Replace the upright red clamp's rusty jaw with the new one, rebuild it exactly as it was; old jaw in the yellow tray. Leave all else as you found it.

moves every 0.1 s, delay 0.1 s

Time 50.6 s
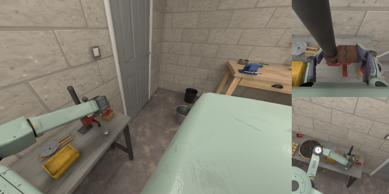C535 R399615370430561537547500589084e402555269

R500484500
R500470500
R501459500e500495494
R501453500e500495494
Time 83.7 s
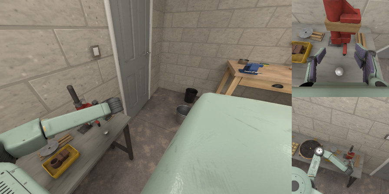C535 R419616359433568530540499592078e402562273

R507513496493496482500
R507513496494496482500
R508512497494496482500
R508513496494496482500
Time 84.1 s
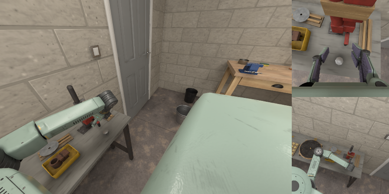C535 R423622357454587518533499594066e400569272

R508513496494496482500
R507513496494496482500
R507512496495496482500
R508512496495496482500
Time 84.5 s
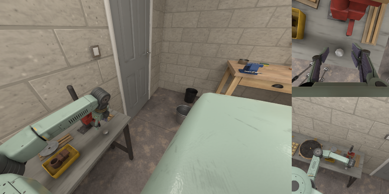C535 R426627355477597507528499596066e399576271

R508511497495496482500
R506510497495496484500
R504507498497497489500
R503504498499499494500
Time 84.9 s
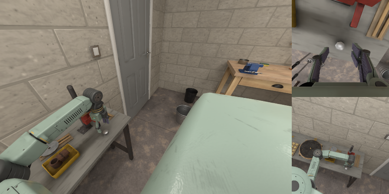C535 R428631354498600500522500597066e399583270

hold
hold
hold
hold
R500508500
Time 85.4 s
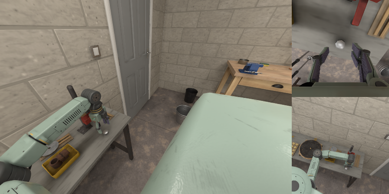C535 R429631354500600500522500597066e398584270

R500517500
R500527500499500500500
R500530500
R500526500
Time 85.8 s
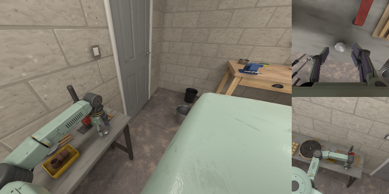C535 R429641354500600499522501597066e399588270

R500517500
R500508500
hold
R500500500
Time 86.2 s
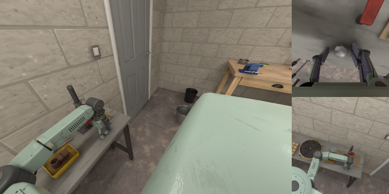C535 R429646354500600499522501597066e399590269

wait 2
R500500500500500500460
R500500500500500500460
R500500500500500500460
R500500500500500500460
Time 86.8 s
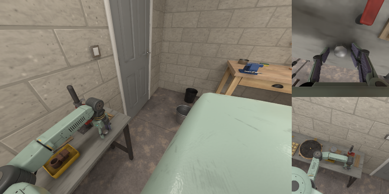C535 R429646354500600499522500597056e399590269

R500500500500500500460
R500500500500500500460
R500500500500500500463
hold
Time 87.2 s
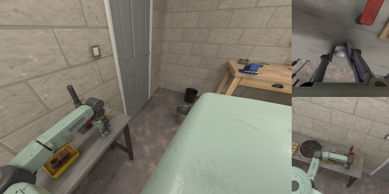C535 R429646354500600499522500597036e399590269

hold
hold
R500496500
R500489500
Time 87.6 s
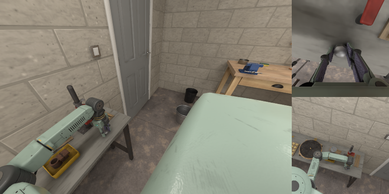C535 R429646354500600499522501597036e399590269

R500476500
R500462500
R499451501500497500500e499469503
R497445501500493500500e501459503
